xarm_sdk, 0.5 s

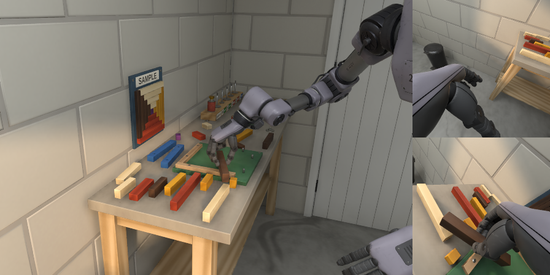R 385 -432 924, 0 0 -100, 99 -17 0, 17, tips 15 30 124, 22 62 125, 5 62 125, -12 42 56, -28 39 51. L 236 68 929, -19 -63 -75, -96 -5 29, 96, tips 15 12 123, 26 -105 124, 5 -106 125, -16 -106 122, -40 -102 103. Base. Camera 708 513 1387, -25 -90 -36, -96 26 2
right.set_servo_cartesian([385.5, -431.7, 923.6, -179.9, 0.0, 80.1])
right.set_gripper_position(152)
right.move_thumb(15.2, 30.1, 124.2)
right.move_index(21.8, 62.3, 125.2)
right.move_middle(5.0, 62.2, 125.3)
right.move_ring(-11.7, 41.9, 55.7)
right.move_little(-27.6, 39.3, 51.0)
left.set_servo_cartesian([236.3, 68.4, 929.5, 159.2, -36.6, -74.0])
left.set_gripper_position(850)
left.move_thumb(15.0, 12.0, 123.1)
left.move_index(25.9, -105.4, 124.4)
left.move_middle(5.0, -106.2, 125.3)
left.move_ring(-16.1, -106.3, 121.7)
left.move_little(-39.7, -102.0, 103.2)
base.move(0.0, 0.0, 0.0)

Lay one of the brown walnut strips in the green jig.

right.set_servo_cartesian([411.7, -482.4, 922.1, -180.1, 0.1, 94.5])
right.set_gripper_position(21)
right.move_thumb(16.3, 42.9, 120.2)
right.move_index(20.9, 55.8, 123.3)
right.move_middle(5.0, 55.5, 122.3)
right.move_ring(-11.5, 41.5, 56.5)
right.move_little(-27.2, 38.9, 51.8)
left.set_servo_cartesian([236.4, 68.2, 929.6, 159.2, -36.6, -74.0])
base.move(0.1, 0.4, 0.0)
